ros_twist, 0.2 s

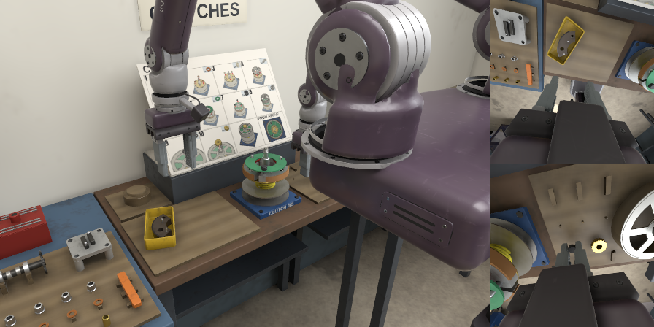R 456 -139 50, 0 0 -100, 1 -100 0, 14. L 439 262 195, -1 1 -100, 0 -100 -1, 52. Base. Camera -197 532 532, 74 -51 -44, -57 -82 -1

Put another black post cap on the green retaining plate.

right_twist: {linear: {x: 0.025, y: 0.069, z: 0.166}, angular: {x: 0.00, y: 0.00, z: 0.00}}
right_gripper: {position: 0.000}
left_twist: {linear: {x: -0.001, y: -0.002, z: 0.001}, angular: {x: 0.00, y: 0.00, z: 0.00}}
left_gripper: {position: 0.052}
cmd_vel: {linear: {x: 0.000, y: 0.000}, angular: {z: 0.00}}
